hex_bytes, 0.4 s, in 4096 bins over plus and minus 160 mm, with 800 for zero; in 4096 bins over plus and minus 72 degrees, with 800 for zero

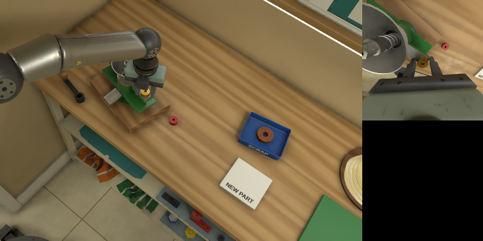R -22 909 603, 0 100 0, 98 0 -18, 36. Base. Camera 1052, 8 87 49, 100 -10 0

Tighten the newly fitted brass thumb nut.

7FD8058058057FB295ACD800800800
